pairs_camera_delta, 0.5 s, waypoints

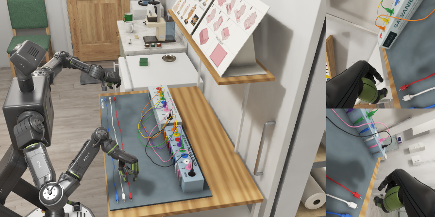R -138 297 1452, 10 99 4, 99 -10 3, 8, tips 15 30 124, 15 63 125, 7 43 74, -10 40 66, -22 39 59. L -299 -133 2123, -12 44 89, -92 28 -26, 8, tips 15 -30 124, 15 -63 126, 7 -44 74, -10 -40 66, -21 -39 60. Base. Camera 1148, 2 -84 -54

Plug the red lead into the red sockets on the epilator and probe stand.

R: position x=-1 y=+70 z=+43 rotation rx=-25.0 ry=-7.3 rz=-3.2 thumb thumb_x=+0 thumb_y=+0 thumb_z=+0 index index_x=+0 index_y=+1 index_z=-1 middle middle_x=+0 middle_y=+0 middle_z=+0 ring ring_x=+0 ring_y=+0 ring_z=+0 little little_x=+0 little_y=+0 little_z=+0 | L: position x=-1 y=+64 z=+47 rotation rx=+20.7 ry=+1.7 rz=+16.5 grip=+1 thumb thumb_x=+0 thumb_y=+0 thumb_z=+0 index index_x=+0 index_y=+0 index_z=+0 middle middle_x=+0 middle_y=+0 middle_z=-1 ring ring_x=+0 ring_y=+0 ring_z=+0 little little_x=+0 little_y=+0 little_z=+0 | base forward=+0 left=+0 turn_left=+0.0
